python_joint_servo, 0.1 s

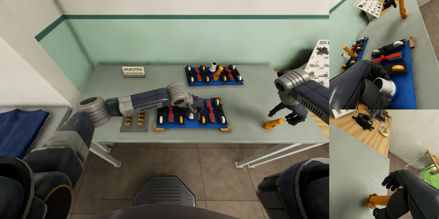R joints 76 85 -98 84 52 -97 113, 416 -553 945, -1 0 -100, -23 -97 0, 58, tips 15 9 125, 21 82 125, 4 83 126, -12 83 121, -27 82 111. L joints 5 64 -82 82 51 -57 17, 459 -150 902, 3 0 -100, -49 87 -2, 36, tips 13 -20 123, 26 -69 125, 2 -74 125, -13 -63 121, -27 -84 110. Torso joints 595. Base. Head 0 55. Camera 105 -2 1445, 57 0 -82, 0 -100 0
right.servo_j([1.320, 1.490, -1.703, 1.472, 0.904, -1.691, 1.967])
right.gripper.move(0.058)
right.move_thumb(0.015, 0.009, 0.125)
right.move_index(0.021, 0.082, 0.125)
right.move_middle(0.004, 0.083, 0.126)
right.move_ring(-0.012, 0.083, 0.121)
right.move_little(-0.027, 0.082, 0.111)
left.servo_j([0.080, 1.121, -1.436, 1.430, 0.896, -0.996, 0.298])
left.gripper.move(0.036)
left.move_thumb(0.013, -0.020, 0.123)
left.move_index(0.026, -0.069, 0.125)
left.move_middle(0.002, -0.074, 0.125)
left.move_ring(-0.013, -0.063, 0.121)
left.move_little(-0.027, -0.084, 0.110)
torso.move(0.595)
base.move(0.000, 0.000, 0.000)
head.move(0.001, 0.959)

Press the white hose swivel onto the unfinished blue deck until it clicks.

right.servo_j([1.315, 1.441, -1.757, 1.450, 0.868, -1.635, 2.007])
right.gripper.move(0.050)
right.move_thumb(0.015, 0.013, 0.125)
right.move_index(0.021, 0.077, 0.125)
right.move_middle(0.004, 0.078, 0.126)
right.move_ring(-0.012, 0.078, 0.121)
right.move_little(-0.027, 0.086, 0.109)
left.servo_j([0.083, 1.135, -1.424, 1.445, 0.908, -1.016, 0.300])
left.gripper.move(0.062)
left.move_thumb(0.015, -0.008, 0.124)
left.move_index(0.023, -0.086, 0.125)
left.move_middle(0.003, -0.086, 0.125)
left.move_ring(-0.013, -0.080, 0.122)
left.move_little(-0.028, -0.094, 0.107)
torso.move(0.597)
head.move(0.000, 0.958)
